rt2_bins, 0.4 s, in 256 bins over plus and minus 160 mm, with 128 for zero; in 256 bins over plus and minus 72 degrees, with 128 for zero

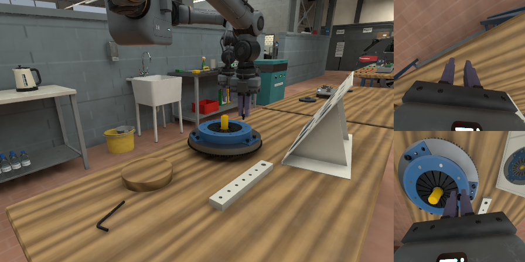R 462 -239 1005, 0 0 -100, 97 -23 0, 11. L 366 122 977, -1 0 -100, 92 38 -1, 25. Base. Camera 484 -1049 1218, -22 92 -33, 97 23 -2

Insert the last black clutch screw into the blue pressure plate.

0 99 202 121 128 128 155 254 128 128 128 128 128 128 188 128 128 128
